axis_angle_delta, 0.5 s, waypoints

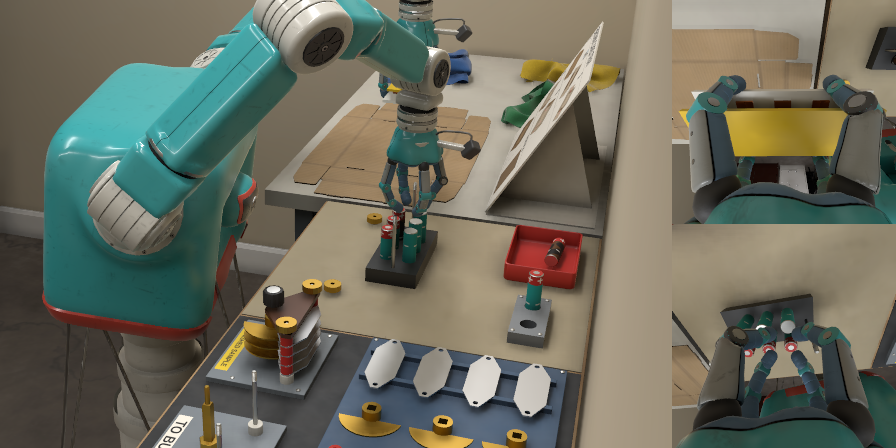R 414 -8 920, -1 2 -100, -92 -39 0, 28, tips 0 -20 123, 21 0 122, 0 21 123, -20 0 123. L 406 317 1002, 0 0 -100, 54 -84 0, 101, tips 0 59 124, 59 0 124, 0 -55 124, -54 0 124. Base. Camera 401 -1384 1536, -7 90 -43, 100 8 1

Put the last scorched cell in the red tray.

right position: -1.7 7.0 1.6; rotation: -1.00 -0.08 0.03 1.2; gripper: 3.1; thumb: 0.0 -0.1 0.0; index: 0.1 0.0 0.1; middle: 0.0 0.1 0.1; ring: -0.3 0.0 0.0
left position: 0.0 0.0 0.0; gripper: 8.6; thumb: -0.1 -0.9 0.1; index: -1.2 -0.3 0.1; middle: -0.4 1.5 0.0; ring: 1.5 -0.3 0.0
base: 0.0 0.0 0.0
